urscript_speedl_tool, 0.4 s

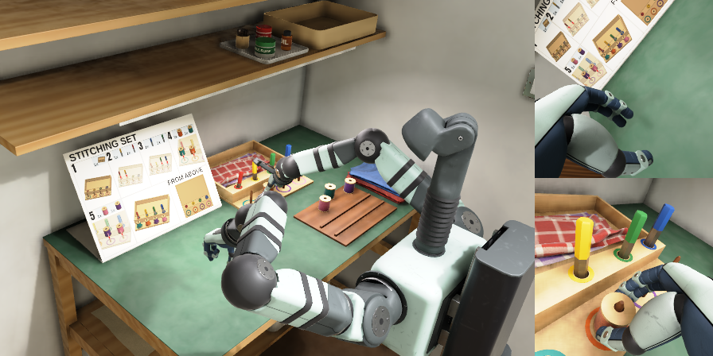R 75 935 1496, -42 89 20, 42 -1 91, 31, tips 12 16 104, 20 60 105, 6 60 106, -9 37 47. L -47 846 1015, 0 100 0, 74 0 -67, 40, tips 12 -14 104, 20 -66 105, 6 -66 105, -8 -34 56. Base. Camera 976, 4 51 86, 100 -7 0

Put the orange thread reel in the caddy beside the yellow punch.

speedl(in_tool([-0.001, 0.000, -0.013, 0.00, 0.00, 0.00]), a=5) # right
rq_move(140) # right
set_thumb([0.000, -0.008, 0.000]) # right
set_index([0.000, 0.010, 0.000]) # right
set_middle([0.000, 0.010, 0.000]) # right
set_ring([0.000, 0.000, 0.000]) # right
speedl(in_tool([0.000, 0.000, 0.000, 0.00, 0.00, 0.00]), a=5) # left
rq_move(129) # left
set_thumb([0.000, 0.000, 0.000]) # left
set_index([0.000, 0.000, 0.000]) # left
set_middle([0.000, 0.000, 0.000]) # left
set_ring([0.000, 0.000, 0.000]) # left
set_base([0.000, 0.000, 0.000])
